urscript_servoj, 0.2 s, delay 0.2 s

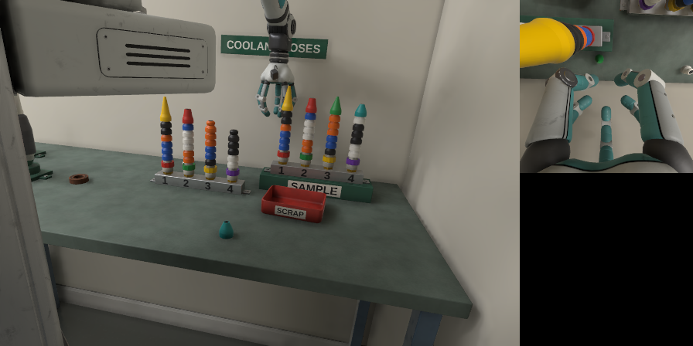R joints -22 55 72 0 54 -50, 675 245 1090, 0 1 -100, 32 95 0, 50, tips 0 -33 146, 32 -10 146, 20 27 146, -20 27 146, -32 -11 146. Torso joints 911. Base. Camera -85 -428 1231, 68 65 -33, 70 -71 6
servoj([-0.3754, 0.9515, 1.2538, 0.0085, 0.9353, -0.8794])
rq_move(174)
set_thumb([0.000, -0.033, 0.146])
set_index([0.032, -0.010, 0.146])
set_middle([0.020, 0.027, 0.146])
set_ring([-0.020, 0.027, 0.146])
set_little([-0.032, -0.011, 0.146])
set_torso([0.911])
set_base([0.000, 0.000, 0.0000])

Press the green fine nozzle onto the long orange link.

servoj([-0.3512, 1.1292, 1.1721, -0.0028, 0.8388, -0.8901])
rq_move(173)
set_base([0.000, 0.000, 0.0001])
